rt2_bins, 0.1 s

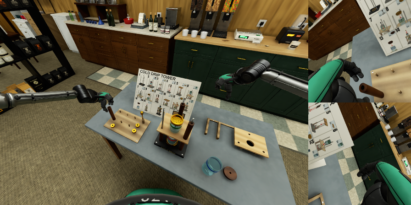R 559 -368 1001, 5 -25 -97, 99 14 1, 70, tips 15 4 124, 24 89 126, 7 89 125, -10 40 66, -21 39 59. L 564 284 879, 0 0 -100, -99 12 0, 44, tips 15 -18 124, 24 -76 125, 6 -76 125, -10 -40 66, -21 -39 60. Base. Head 0 43. Camera 103 0 1390, 70 0 -72, 0 -100 0

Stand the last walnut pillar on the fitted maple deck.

0 128 128 128 128 128 128 70 128 128 128 128 128 128 128 128 128 128 128 128 128 128 128 129 128 127 128 128 128 137 128 128 128 128 128 128 128 128 128 128 128 128 128 128 128 128 128 128 128 128
